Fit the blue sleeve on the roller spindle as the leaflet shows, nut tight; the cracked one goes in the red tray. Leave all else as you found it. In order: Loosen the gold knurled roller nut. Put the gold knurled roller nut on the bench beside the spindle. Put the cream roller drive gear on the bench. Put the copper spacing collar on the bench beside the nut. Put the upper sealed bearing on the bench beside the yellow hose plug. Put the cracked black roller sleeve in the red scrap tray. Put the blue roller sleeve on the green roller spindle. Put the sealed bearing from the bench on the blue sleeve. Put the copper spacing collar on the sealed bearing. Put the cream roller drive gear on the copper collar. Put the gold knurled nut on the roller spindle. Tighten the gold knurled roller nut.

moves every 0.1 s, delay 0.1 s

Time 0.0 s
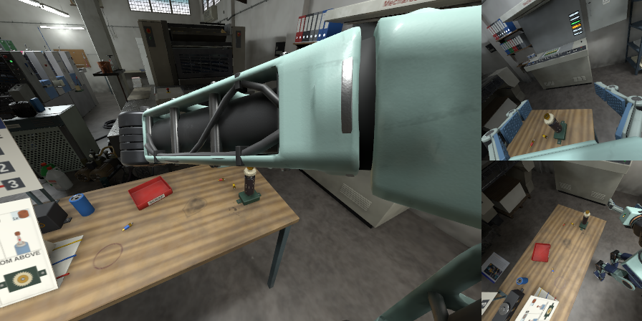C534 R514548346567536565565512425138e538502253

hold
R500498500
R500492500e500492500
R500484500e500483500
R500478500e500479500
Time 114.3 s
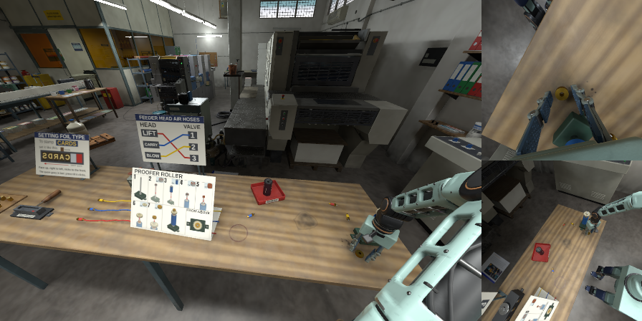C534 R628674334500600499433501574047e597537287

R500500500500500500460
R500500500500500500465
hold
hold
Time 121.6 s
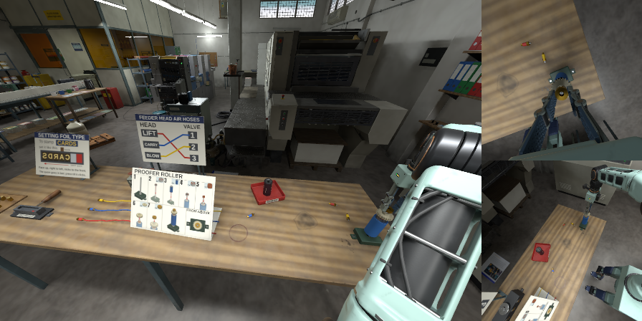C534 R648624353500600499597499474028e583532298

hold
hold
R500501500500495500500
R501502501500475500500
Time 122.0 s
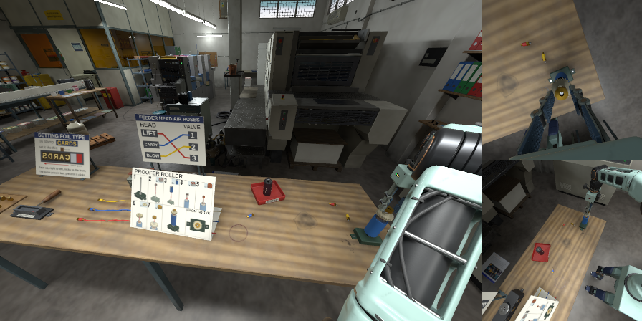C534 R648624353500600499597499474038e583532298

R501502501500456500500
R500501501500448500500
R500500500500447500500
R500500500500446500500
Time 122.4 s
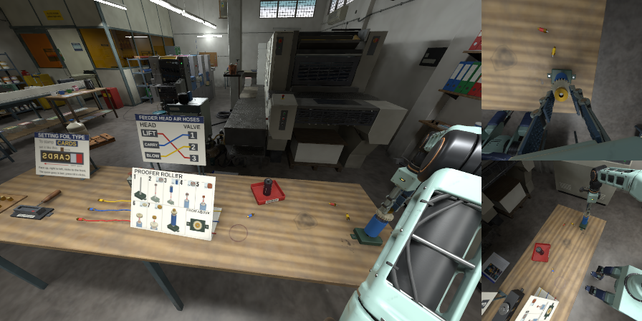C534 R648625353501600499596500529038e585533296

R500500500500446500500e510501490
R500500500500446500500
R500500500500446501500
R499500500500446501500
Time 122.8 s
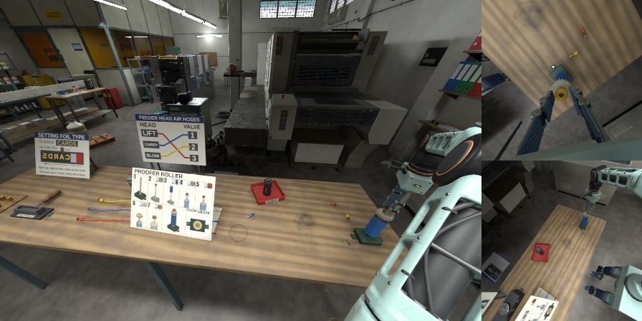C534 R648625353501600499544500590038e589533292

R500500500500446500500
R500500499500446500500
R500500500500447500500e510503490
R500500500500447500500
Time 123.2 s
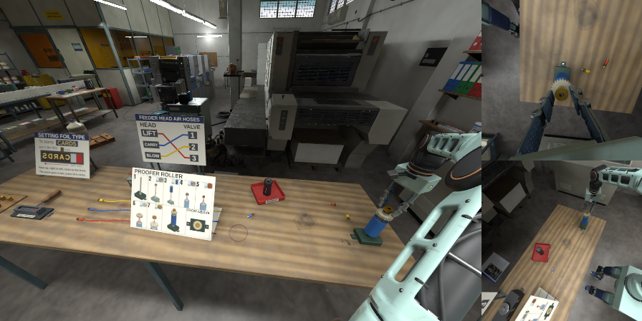C534 R648625353501600499464501593038e592534289

R500500500500447501500
R499499500500446501500
R500500500500446500500
R500500500500446500500
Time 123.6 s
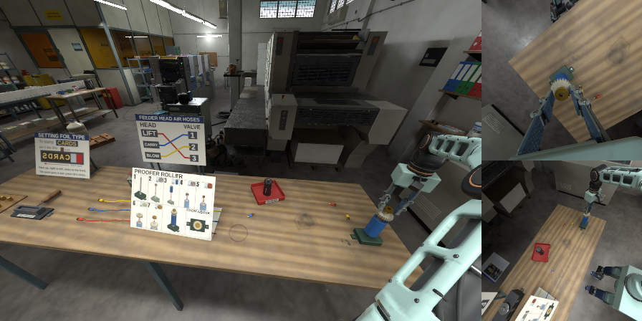C534 R648625353500600499407501538038e596536285

R500500500500447500500e510506491
R500500500501447500500
R500500499500446501500
R500499500500446500500
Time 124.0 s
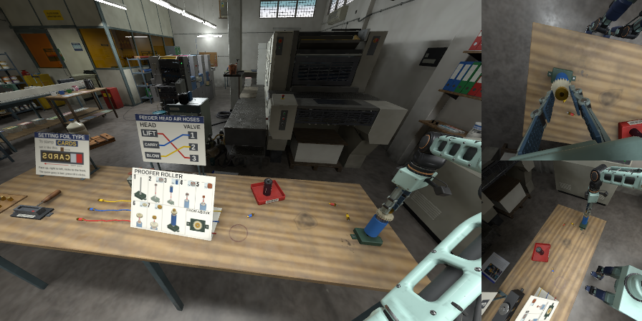C534 R648625353501600500409500458038e600538282

R500500500500446500500
R499500499500446500500
R500500500500447500500e509508492
R500500500500446500500
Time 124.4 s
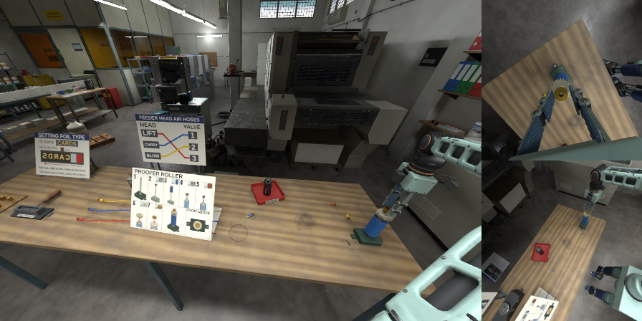C534 R648625353500600499469499405038e603540279

R500500500500451501500
R500500500500472500500
R500500500500491500500
hold
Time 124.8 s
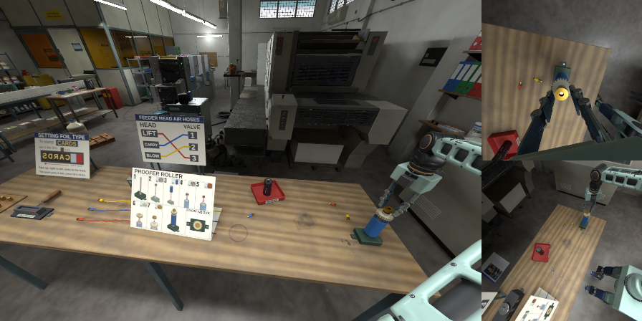C534 R648625353500600499534499406038e606543277

R500500500500500500462
hold
hold
hold
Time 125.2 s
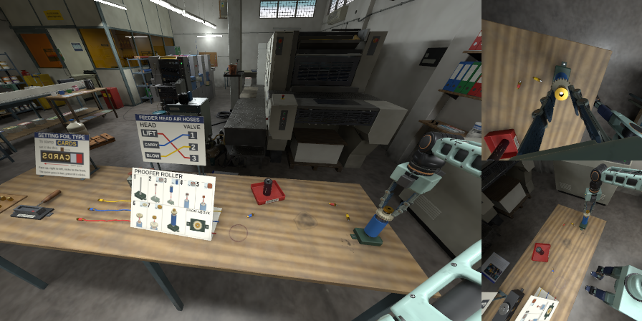C534 R648625353500600499535499406030e606543277

hold
hold
R500500500500505500500
R500500500500525500500
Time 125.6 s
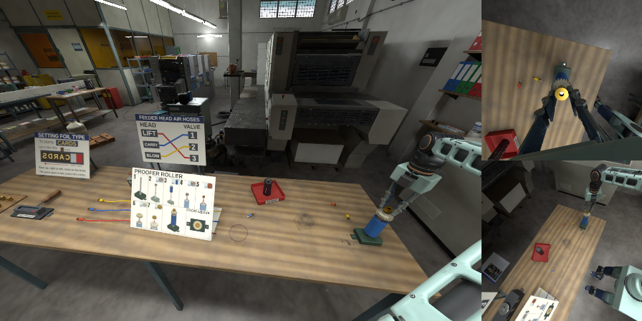C534 R648625353500600499535499406029e606543277

R500500500500544500500
R500500499500551500500e494494504
R500500499500552500500
R500500499500552500500
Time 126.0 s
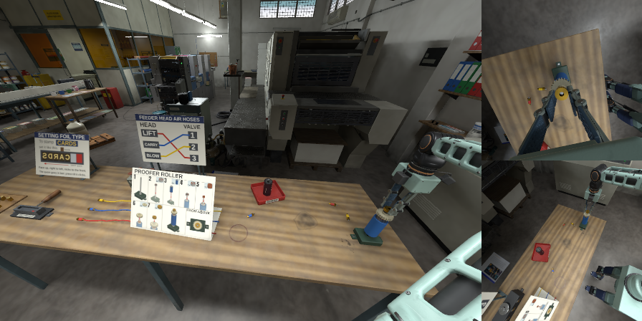C534 R648624353500600499480499402029e604541279

R500500499500552500500
R500500499500552500500
R500500499499552500500e493495506
R500500499499552500500
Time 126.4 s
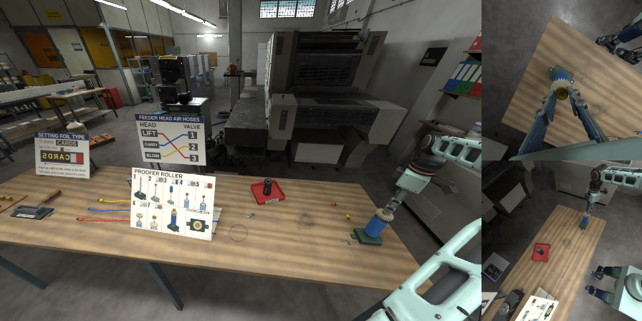C534 R648624353500600500416500446029e600538281

R500500499499553500500
R500500499499553500500
R500500499499553500500
R500500499499552500500e493497507
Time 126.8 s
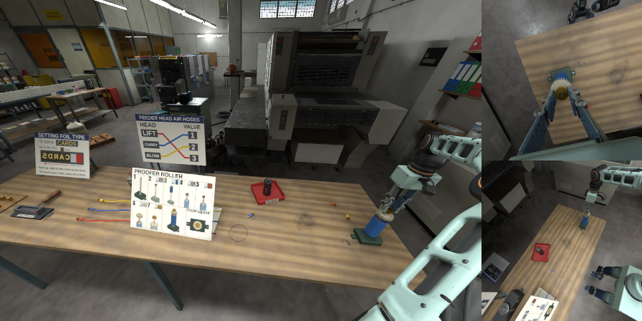C534 R648625353500600500402500522029e596536284

R500500499499552500500
R500500499500552500500
R500500499500552500500
R500500499499552500500
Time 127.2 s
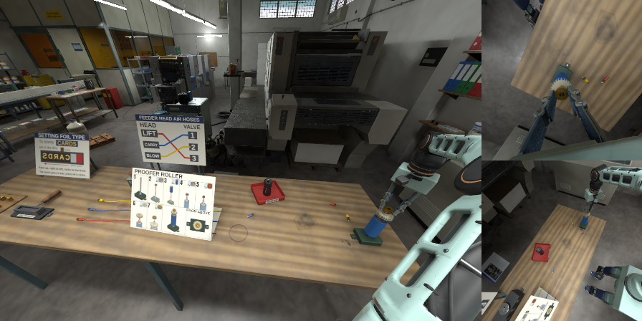C534 R648625353501600500448501585029e593534288

R500500499499552500500e494500507
R500500499500553500500
R500500500500552500500
R500501500499553500500
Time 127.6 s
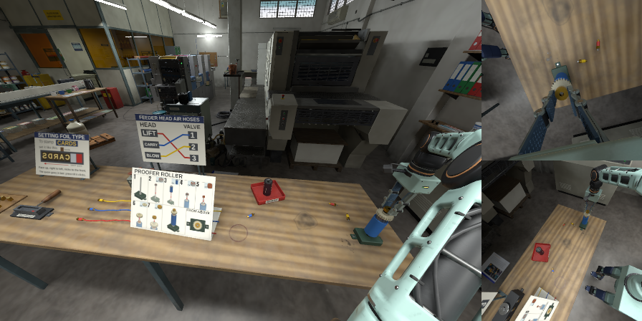C534 R648625353500600500525500597029e590533291

R500501500500553500500
R500501500500552500500
R500501500499552500500
R500501500499553500500e494501507
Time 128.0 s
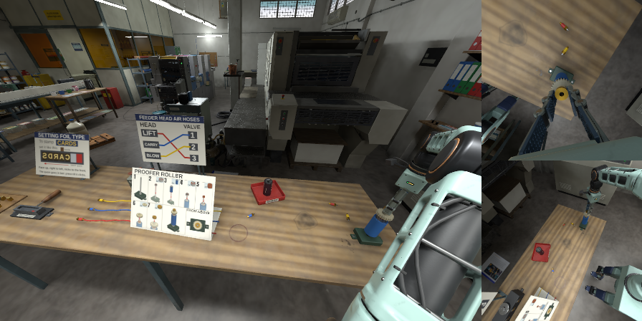C534 R648625353500600500587500550029e586532295

R500501500500553500500
R501501500500552500500
R501501500500547500500
R501500500500528500500
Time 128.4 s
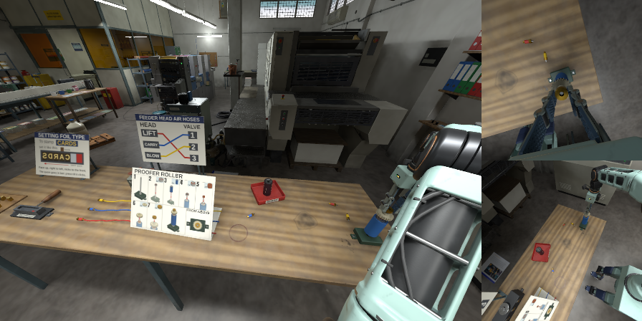C534 R648625353501600500596499472029e583532298

hold
hold
R501500500500500500510
R501500500500500500509
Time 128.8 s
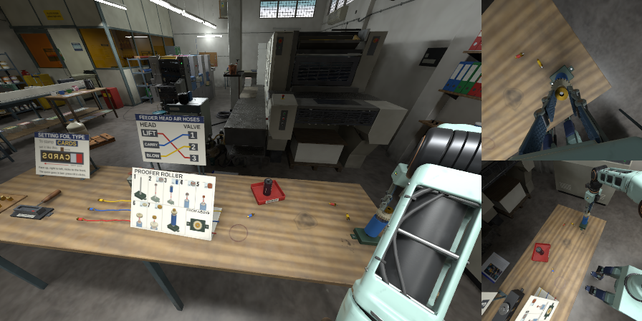C534 R648625353501600500586499449029e582532300

hold
hold
hold
R500500500500486500500
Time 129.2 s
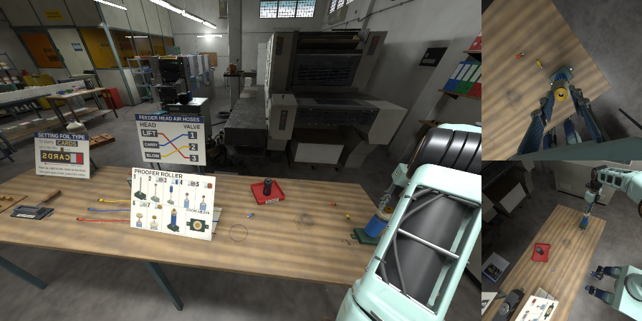C534 R648625353501600500586499449038e582533300

R500500500500464500500
R500500500500452500500
R500500501500448500500
R500500500500448500500e510500490
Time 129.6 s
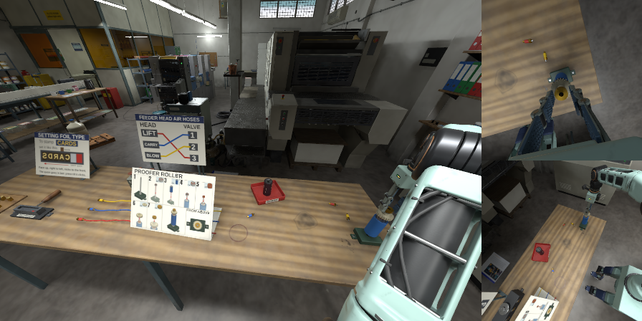C534 R648625353501600500600499492038e583532298

R500500500500448500500
R500500500500448500500
R499500500500447500500
R499500500500448500500
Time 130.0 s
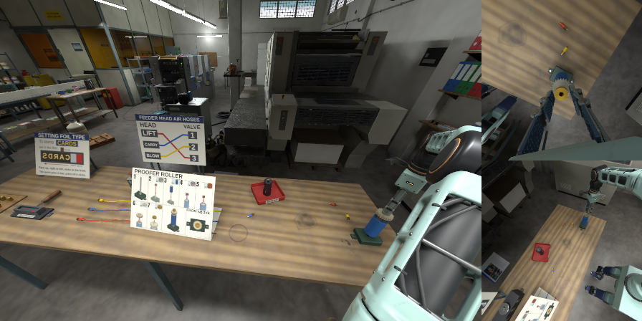C534 R648625353501600500575500566038e587533294

R500500500500449500500
R500501500500448501500e511504491
R500500500500448500500
R501500499500448500500
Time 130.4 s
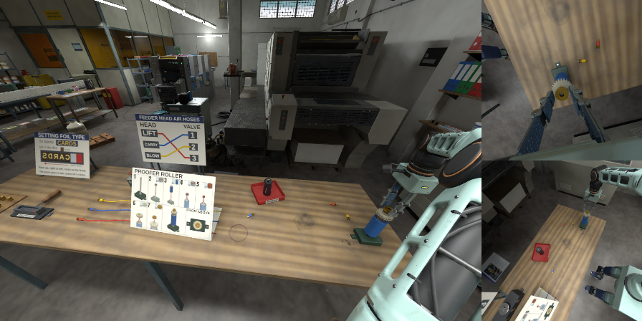C534 R648625353500600500506500600038e590533290

R499500500500448500500
R500500500500448500500
R500500500500448500500e510505492
R500500500500448500500
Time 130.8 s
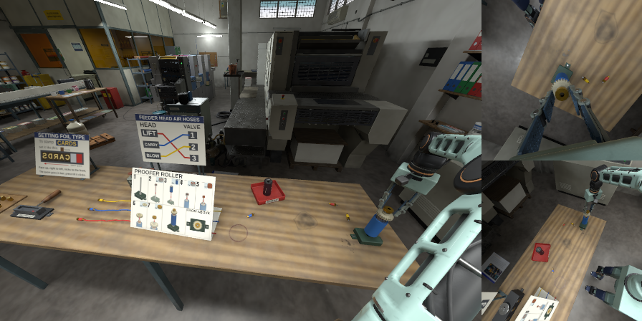C534 R648625353500600500433501574038e593534287

R500500500500448500500
R500500500500448500500
R500500500500448500500
R500500500500448500500e510506492
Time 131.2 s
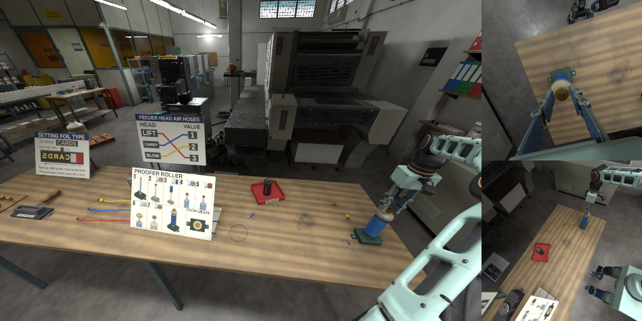C534 R648625353501600499400501504038e597536284

R500500500500448500500
R500501500500449500500
R500500501500448500500
R500500500500447500500
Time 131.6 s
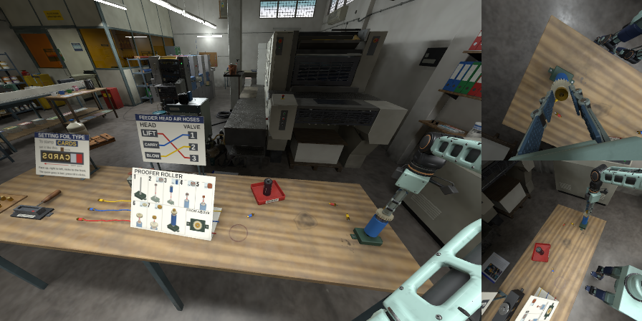C534 R648625353501600499427500432038e601539281

R500500499500448500500
R500500499500448500500e510509492
R499500501500448500500
R500501500500462500500
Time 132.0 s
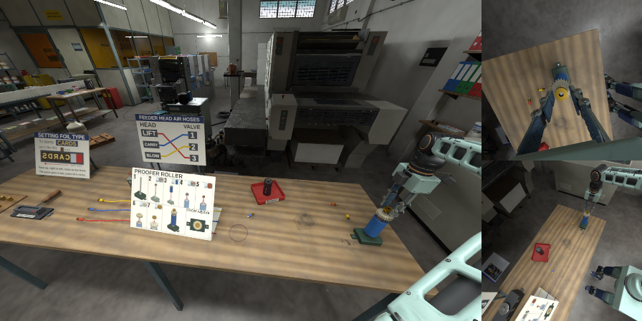C534 R648625353501600499499499400038e605542278

R500500500500483500500
hold
R500500500500500500462
hold
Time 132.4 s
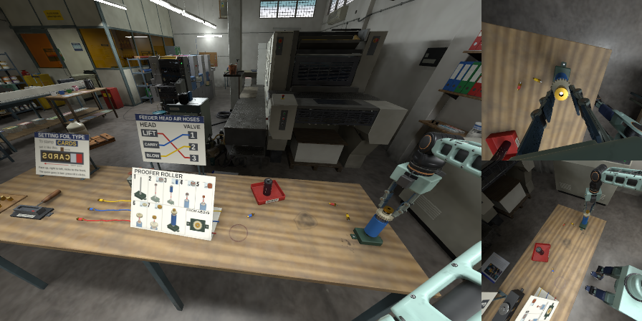C534 R648625353501600499533499406038e606543277

hold
hold
hold
hold
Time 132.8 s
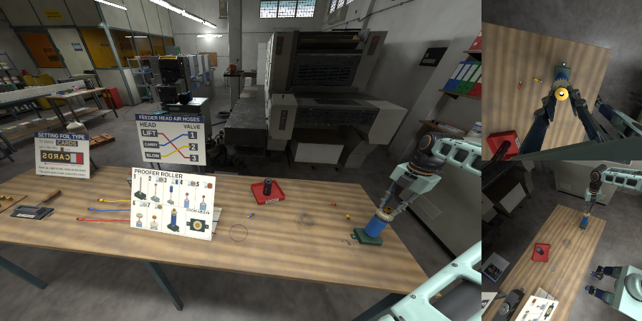C534 R648625353501600499533499406029e606543277

hold
R501500500500514500500
R501500500500536500500
R501500500500549500500
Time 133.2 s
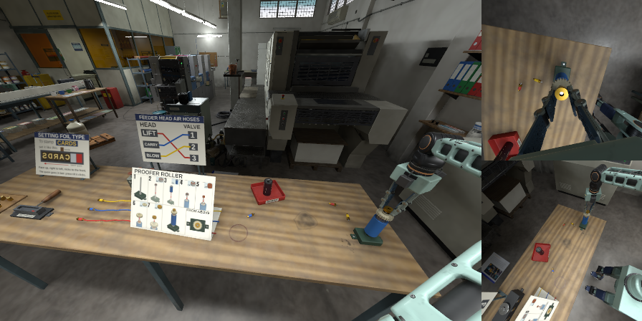C534 R648625353501600499525499403028e606543277

R501500499500553500500
R501500499500553500500e494494504
R501500499500552500500
R501500499500552500500
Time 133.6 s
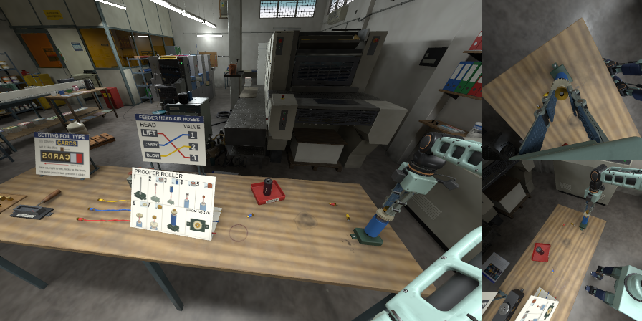C534 R648625353500600499450500413028e603540279

R500500499499552500500
R500500499499553500500
R500500499499553500500
R500500499499553500500e494496506
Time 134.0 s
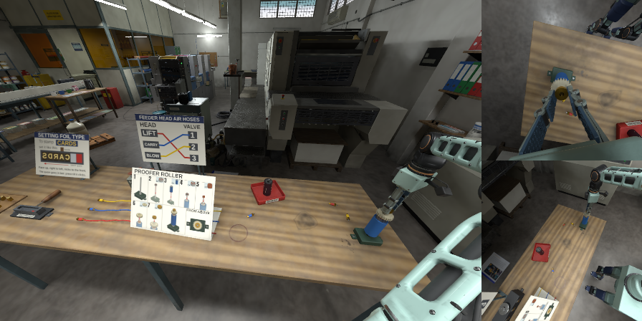C534 R648625353500600500403500475028e599537283

R500500499499552500500
R500500499499552500500
R500500499499553500500
R500500499499553500500
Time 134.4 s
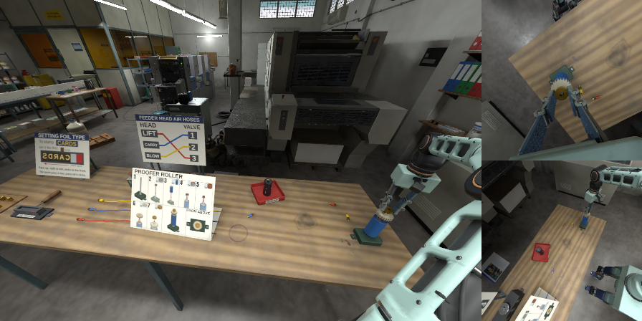C534 R648625353501600500414501552028e595535286

R500500499499552500500
R499500499500552500500
R499500499500552500500e494499506
R499500499499553501500
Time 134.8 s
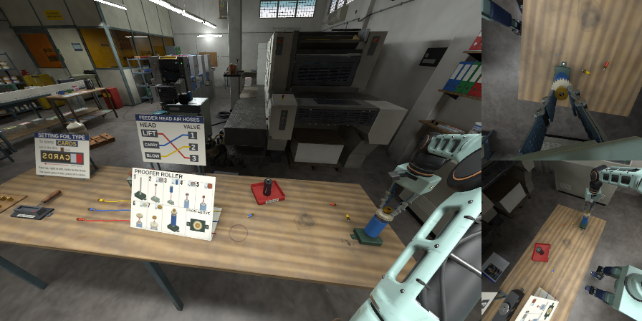C534 R648625353501600500478500597028e591533289

R500500499500552501500
R499500500500552500500
R499500500499553500500
R500500500499552500500
